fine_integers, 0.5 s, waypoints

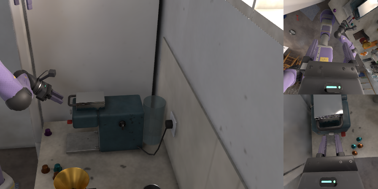R 313 -215 261, 56 -56 -62, -71 -71 0, 22. L 325 -45 625, 0 0 -100, 0 -100 0, 68. Camera -393 -1101 1024, 69 46 -55, 58 -81 5
31322,-21521,26104,23629,-9760,11492,2169,32504,-4532,62485,-31394,-18,26,6800

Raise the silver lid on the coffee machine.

33249,-23443,25947,23297,-9702,12013,2169,32464,-4477,62487,-31404,-18,7,6800
